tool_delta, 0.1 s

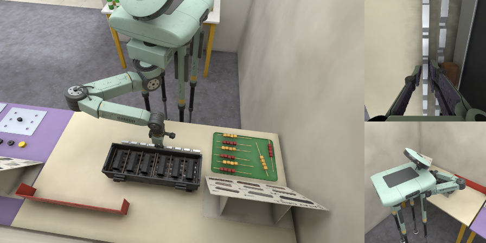R -102 951 480, 0 100 0, -13 0 -99, 18. Base. Camera 985, 2 83 56, 100 -2 0

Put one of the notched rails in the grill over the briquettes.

R500500499500500500500 B500500500
